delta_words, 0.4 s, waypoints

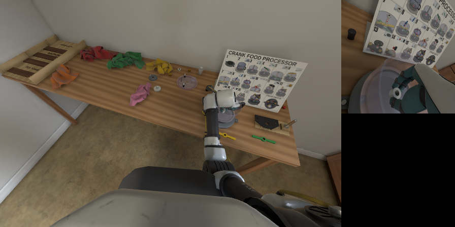R 310 618 446, 0 100 0, 77 0 64, 16, tips 15 31 124, 24 62 125, 6 62 125, -10 43 56, -22 42 51. Base. Head 4 56. Camera 687, 0 83 56, 100 0 0

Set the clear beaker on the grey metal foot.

R down 6 near 1 tipnear 1 ccw 1 tipright 2 close 15t501511497i499495499m500495498r500500500l500500500 B500500500
